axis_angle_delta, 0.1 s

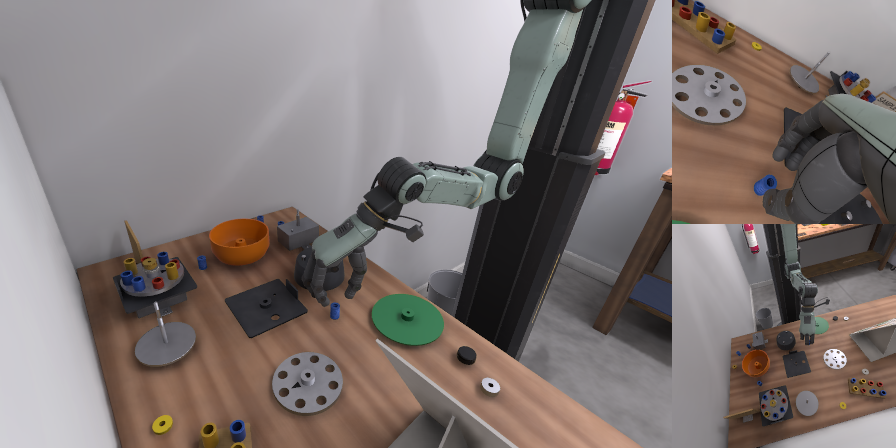R 588 -57 924, 0 0 -100, 91 -42 0, 34, tips 20 29 149, 30 83 150, 8 83 149, -13 48 80. Base. Camera 969 372 1401, -57 -66 -48, -77 64 3

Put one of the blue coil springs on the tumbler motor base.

position: 0.0 0.0 -0.2; rotation: -0.63 -0.46 -0.63 0.1; gripper: 3.4; thumb: 0.0 0.0 0.0; index: 0.0 0.0 0.0; middle: 0.0 0.0 0.0; ring: 0.0 0.0 0.0
